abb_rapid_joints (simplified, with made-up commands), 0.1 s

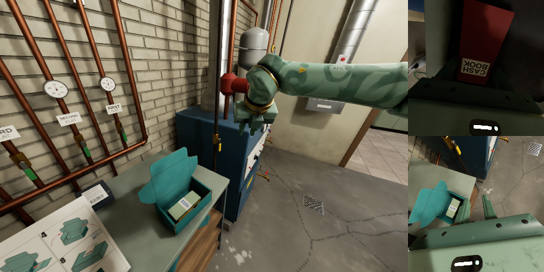R joints 123 24 -102 87 -117 93 35, 572 -104 1266, 48 0 -88, 1 -100 1, 28. L joints 75 95 -127 64 -69 49 7, 160 725 867, 0 1 -100, 92 -40 0, 78. Torso joints 411. Base. Head 5 28. Camera 134 8 1476, 88 8 -47, 9 -100 0
T_ROB_R: MoveAbsJ [122.6,23.9,-102.1,87.0,-117.3,93.2,34.7], v10, fine, tool0;
T_ROB_R: g_MoveTo 28.0;
T_ROB_L: MoveAbsJ [74.6,94.9,-126.9,64.0,-68.5,49.4,6.8], v10, fine, tool0;
T_ROB_L: g_MoveTo 77.5;
Set_torso [411.2];
Set_base [0.0,0.0,0.0];
Set_head [4.9,28.0];

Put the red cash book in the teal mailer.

T_ROB_L: MoveAbsJ [74.6,95.0,-126.7,64.1,-68.8,49.6,6.8], v10, fine, tool0;
T_ROB_L: g_MoveTo 66.6;
